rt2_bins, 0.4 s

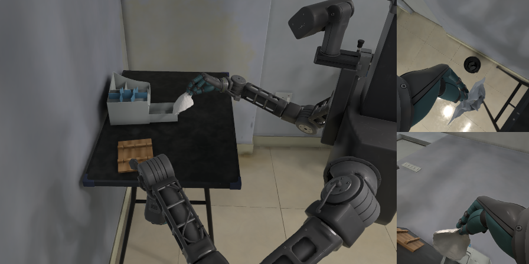R 657 -324 932, 68 61 -40, 30 26 92, 0, tips 10 39 126, 23 47 125, 6 54 127, -10 43 56. L 512 258 896, -2 -70 -71, -6 -71 70, 0, tips 16 -44 125, 22 -54 127, 4 -44 123, -12 -47 122. Base. Camera 175 897 1737, 27 -74 -61, -94 -35 2

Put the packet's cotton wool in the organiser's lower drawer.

0 159 117 122 126 129 84 254 128 128 128 128 128 128 128 128 128 128 128 128 148 153 106 175 128 101 255 128 128 128 128 128 128 128 128 128 128 128 128 128 128 128
